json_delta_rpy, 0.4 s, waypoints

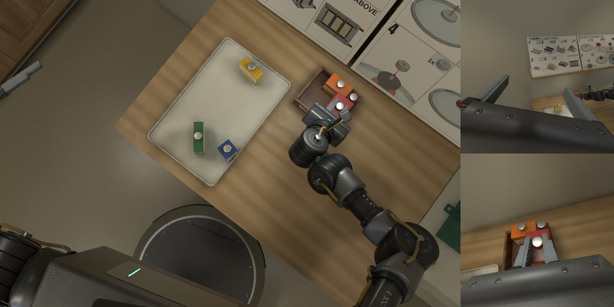R 648 -201 937, 77 -25 -59, -31 -95 0, 21. L 420 416 1384, 86 -50 -7, -50 -83 -26, 110. Camera 285 -33 2123, 12 5 -99, 37 -93 0

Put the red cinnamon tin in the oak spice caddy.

{"right": {"position": {"x": -0.2, "y": 0.2, "z": -12.5}, "rotation": {"roll": -0.1, "pitch": -0.1, "yaw": 0.5}, "grip": 0.00}, "left": {"position": {"x": -0.3, "y": 0.2, "z": 0.0}, "rotation": {"roll": 0.0, "pitch": 0.0, "yaw": -0.2}}}
